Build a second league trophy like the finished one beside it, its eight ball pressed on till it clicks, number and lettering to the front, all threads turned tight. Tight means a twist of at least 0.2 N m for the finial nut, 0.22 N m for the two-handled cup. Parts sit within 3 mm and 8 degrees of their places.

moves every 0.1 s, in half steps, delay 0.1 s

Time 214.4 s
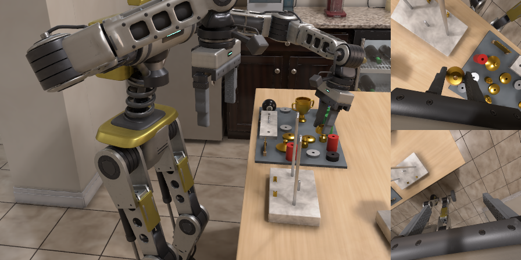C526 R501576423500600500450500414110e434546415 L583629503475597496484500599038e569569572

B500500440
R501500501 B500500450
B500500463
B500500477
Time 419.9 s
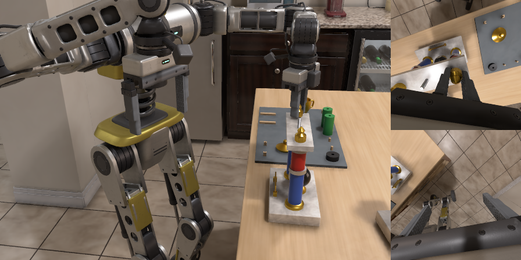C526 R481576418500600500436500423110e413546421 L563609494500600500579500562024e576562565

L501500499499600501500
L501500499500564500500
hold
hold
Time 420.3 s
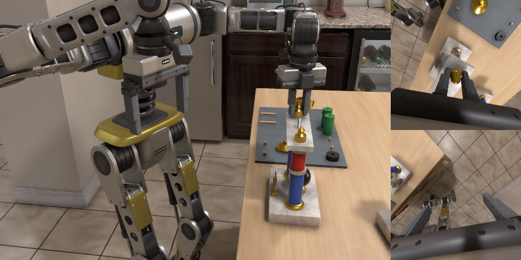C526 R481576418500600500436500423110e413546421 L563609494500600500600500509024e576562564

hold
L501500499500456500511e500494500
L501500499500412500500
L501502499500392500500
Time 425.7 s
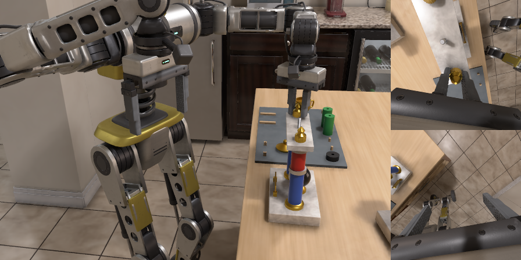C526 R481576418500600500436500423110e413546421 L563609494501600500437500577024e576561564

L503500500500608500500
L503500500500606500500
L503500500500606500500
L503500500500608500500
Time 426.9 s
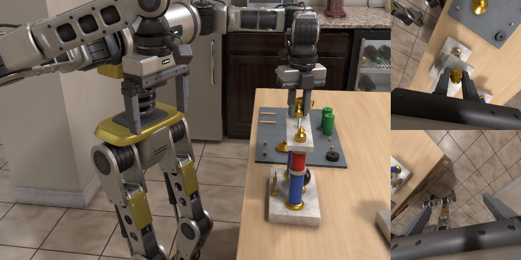C526 R481576418500600500436500423110e413546421 L563609494500600500600500509024e576561565

hold
L501500499500456500510
L501500499500412500500
L501500499500392500500
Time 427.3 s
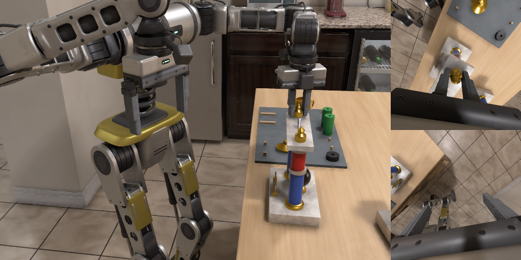C526 R481576418500600500436500423110e413546421 L563609494500600500596500529034e576562565

L500500500500392500500
L500500500500392500500
L500500500500392500500
L500500500500392500500e500494497
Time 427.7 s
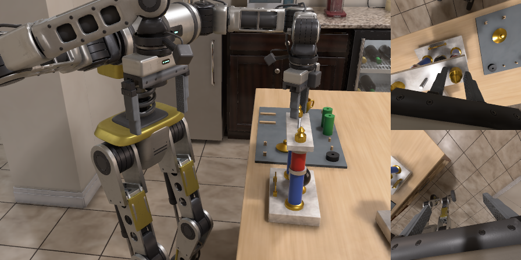C526 R481576418500600500436500423110e413546421 L563609494500600500546500589034e576562564

L500500500500394500500
L500500500500394500500
L499500501500392500500
L500500500500392500500
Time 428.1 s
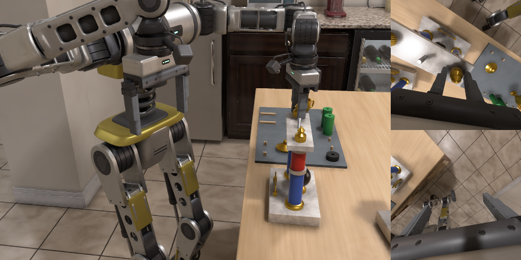C526 R481576418500600500436500423110e413546421 L563609494500600500469500595034e576561564

L500500500500392500500
L500500500500392500500
L500500500500394500500
L500500500500394500500
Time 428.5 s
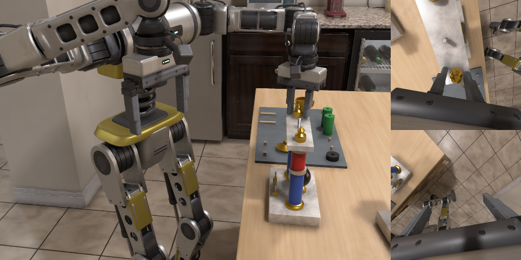C526 R481576418500600500436500423110e413546421 L563609494500600500410500544034e576562564

L500500500500392500500
L500500500500392500500e500494497
L500500500501392499500
L500500500501392499500
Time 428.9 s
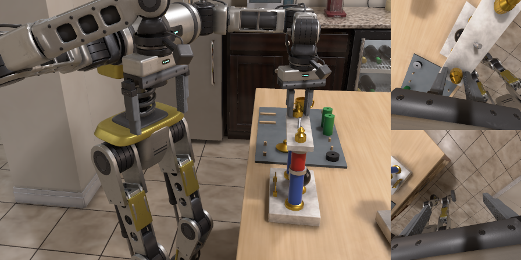C526 R481576418500600500436500423110e413546421 L563609494500600500405500468034e576561564

L500500500500394500500
L500500500500394500500
L500500500500392500500
L500500500500392500500
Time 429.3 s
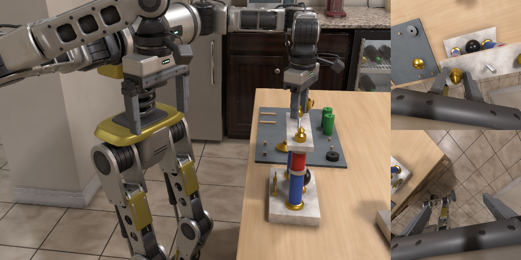C526 R481576418500600500436500423110e413546421 L563609494500600501457501410034e576562564

L500500500500392500500
L500500500500392500500
L500500500500394500500e500496500
L500500500500394500500
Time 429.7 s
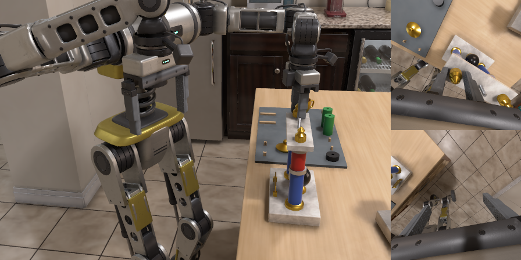C526 R481576418500600500436500423110e413545421 L563609494500600500534500406034e576562564

L500500500500400500500
L500502500500436500500
L500500500500476500500
hold
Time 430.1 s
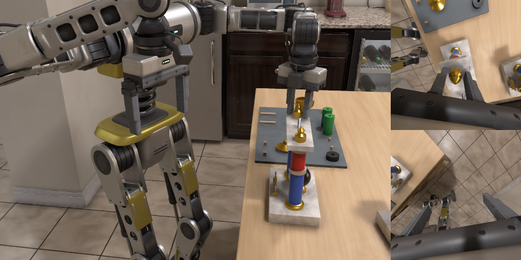C526 R481576418500600500436500423110e413545421 L563609494500600500580500440034e576562565

hold
L500500500500544500480
L500500500500588500500
L500500500500606500500
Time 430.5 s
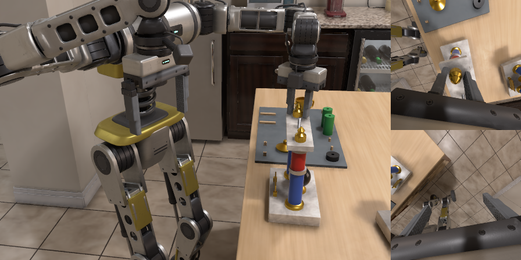C526 R481576418500600500436500423110e413545421 L563609494500600500565500424024e576562564

L500500500500608500500
L500500500500608500500
L500500500500608500500
L500500500500608500500
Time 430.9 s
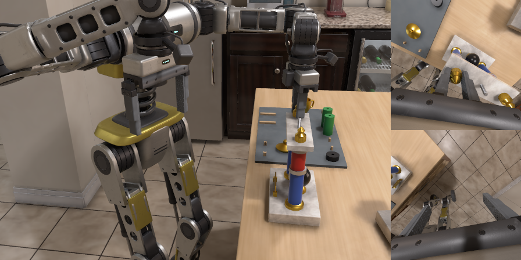C526 R481576418500600500436500423110e413545421 L563609494500600501492501400023e576562564

L500500500500608500500
L500500500500608500500
L500500500500608500500
L500500500500608500500
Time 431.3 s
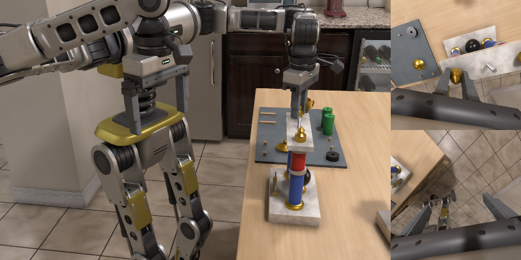C526 R481576418500600500436500423110e413545421 L563609494500600501423500436023e576562564

L501500501500608500500e501492501
L501500501500606500500
L501500501500606500500
L501500501500608500500
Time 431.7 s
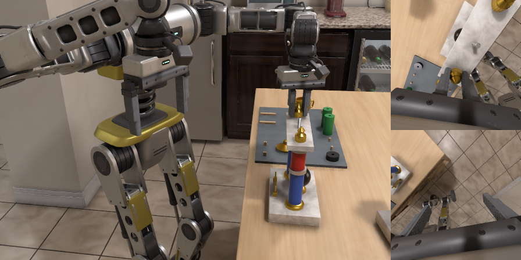C526 R481576418500600500436500423110e413546421 L563609494500600500400500509023e576561564

L501500501500608500500
L501500501500608500500
L501500501500608500500
L501500501500606500500
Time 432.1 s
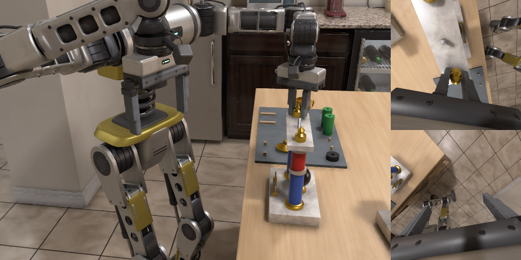C526 R481576418500600500436500423110e413546421 L563609494501600500437500578023e576562565

L503500500500606500500
L503500500500608500500
L503500500500608500500
L503500500500608500500e500494500
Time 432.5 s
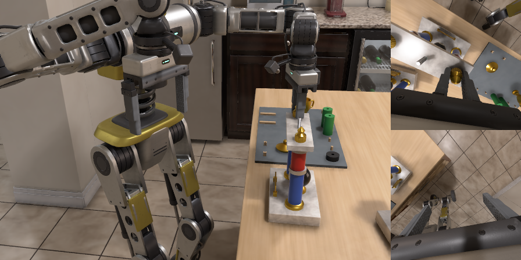C526 R481576418500600500436500423110e413546421 L563609494500600500511500599023e576562565

L503500500500608500500
L501500499500606500500
L501500499500606500500
L501500499500608500500
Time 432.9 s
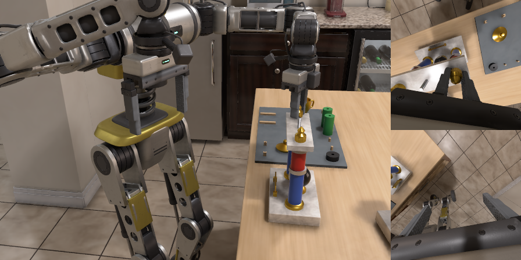C526 R481576418500600500436500423110e413546421 L563609494500600500578500562023e576562565

L501500499500600500500
L501500499500564500500
hold
L501500499500504500500
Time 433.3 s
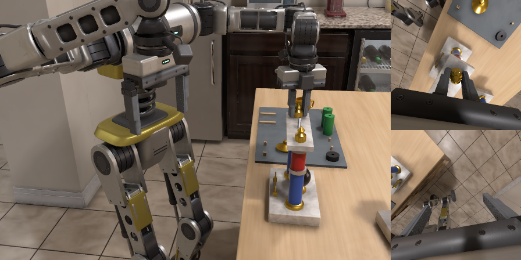C526 R481576418500600500436500423110e413546421 L563609494500600500600500509023e576562565

hold
L501500499500492500511
L501500499500454500500
L501500499500414500500
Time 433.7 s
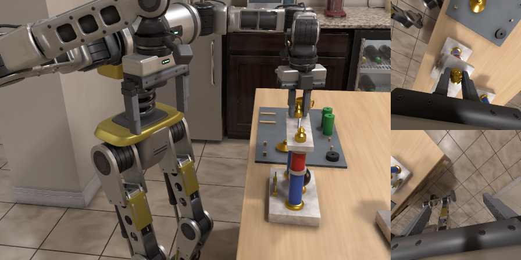C526 R481576418500600500436500423110e413546421 L563609494500600500599500514034e576562565

L500500500501396501500
L499500501501394501500
L500500500500394500500e500494497
L500500500500392500500
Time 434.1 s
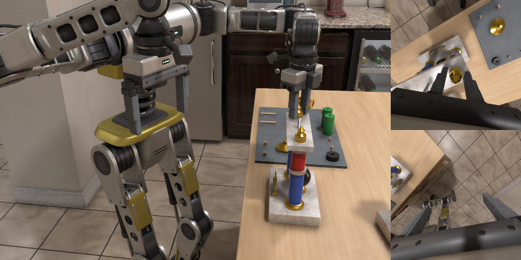C526 R481576418500600500436500423110e413546421 L563609494499600500563500578034e576562565

L500500500500392500500
L500500500500392500500
L500500500500392500500
L500500500500392500500
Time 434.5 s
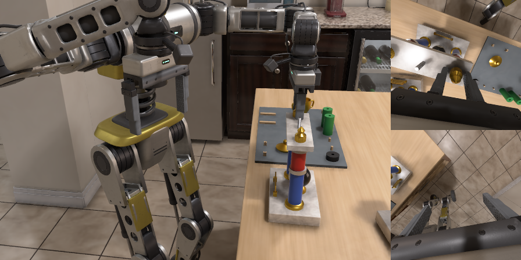C526 R481576418500600500436500423110e413546421 L563609494500600500488500599034e576562565

L500500500501394499500
L500500500500394500500
L500500500500392500500
L500500500500392500500e500494497
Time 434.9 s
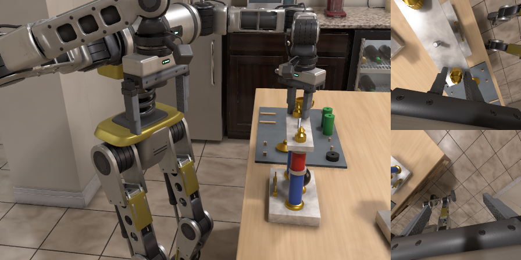C526 R481576418500600500436500423110e413546421 L563609494500600500421500562034e576562564

L500500500500392500500
L500500500500392500500
L499500501500392500500
L500500500500394500500
